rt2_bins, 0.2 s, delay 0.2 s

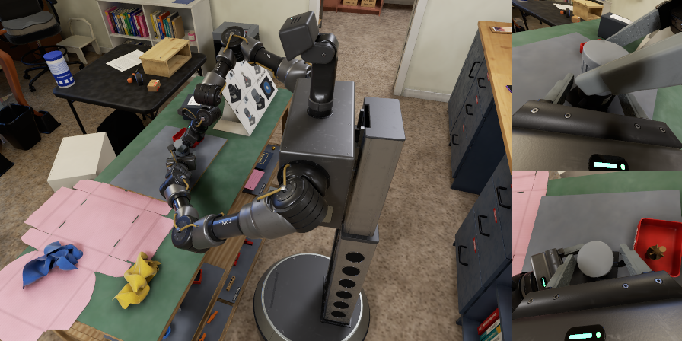R 604 -210 91, 67 7 -74, 10 -99 0, 81. L 600 -206 38, 31 -89 -33, -94 -33 0, 80. Base. Camera 37 776 968, 18 -70 -69, -98 -21 -4

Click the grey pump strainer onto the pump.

0 122 127 154 128 128 128 57 121 149 140 128 128 128 59 128 128 128
